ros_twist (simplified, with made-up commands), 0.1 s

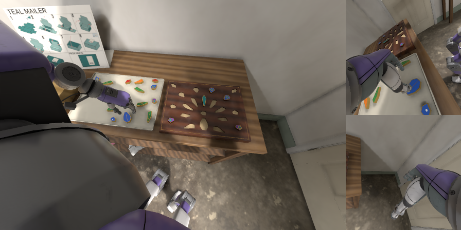R 402 -359 341, 0 0 -100, 99 -17 0, 96, tips 15 -12 123, 21 106 124, 4 106 125, -13 107 122. L 214 358 71, 0 1 -100, -65 76 1, 30, tips 16 -15 125, 15 -78 126, 6 -43 74, -10 -40 66. Base. Head 37 62. Camera 137 39 517, 38 29 -88, 61 -79 0

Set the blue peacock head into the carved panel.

right_twist: {linear: {x: 0.000, y: 0.000, z: 0.000}, angular: {x: 0.00, y: 0.00, z: 0.00}}
right_gripper: {position: 0.096}
right_thumb: {thumb_x: 0.000, thumb_y: 0.000, thumb_z: 0.000}
right_index: {index_x: 0.000, index_y: 0.000, index_z: 0.000}
right_middle: {middle_x: 0.000, middle_y: 0.000, middle_z: 0.000}
right_ring: {ring_x: 0.000, ring_y: 0.000, ring_z: 0.000}
left_twist: {linear: {x: -0.133, y: 0.142, z: -0.048}, angular: {x: -0.03, y: -0.03, z: -0.18}}
left_gripper: {position: 0.030}
left_thumb: {thumb_x: 0.000, thumb_y: 0.000, thumb_z: 0.000}
left_index: {index_x: 0.000, index_y: 0.000, index_z: 0.000}
left_middle: {middle_x: 0.000, middle_y: 0.000, middle_z: 0.000}
left_ring: {ring_x: 0.000, ring_y: 0.000, ring_z: 0.000}
cmd_vel: {linear: {x: 0.000, y: 0.000}, angular: {z: 0.00}}
head: {pan: 0.00, tilt: 0.00}
